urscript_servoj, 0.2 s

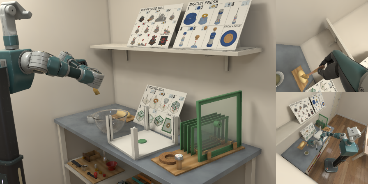R joints 61 31 -60 115 8 -97 47, 608 -85 394, 40 -32 -86, 92 8 39, 0, tips 16 38 124, 17 54 125, 7 45 63, -10 43 56, -22 41 51. Torso joints 906. Base. Camera -1130 -1194 710, 90 37 -23, 36 -93 -5
servoj([1.0689, 0.5371, -1.0426, 2.0016, 0.1401, -1.7013, 0.8231])
rq_move(255)
set_thumb([0.016, 0.038, 0.124])
set_index([0.017, 0.054, 0.125])
set_middle([0.007, 0.045, 0.063])
set_ring([-0.010, 0.043, 0.056])
set_little([-0.022, 0.041, 0.051])
set_torso([0.906])
set_base([0.000, 0.000, 0.0000])

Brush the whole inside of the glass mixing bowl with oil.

servoj([1.1314, 0.5426, -0.9170, 1.9879, 0.3978, -1.8252, 0.7262])
rq_move(254)
set_thumb([0.018, 0.049, 0.121])
set_index([0.019, 0.042, 0.121])
set_middle([0.007, 0.044, 0.063])
set_little([-0.021, 0.041, 0.052])
set_base([0.000, 0.000, -0.0001])
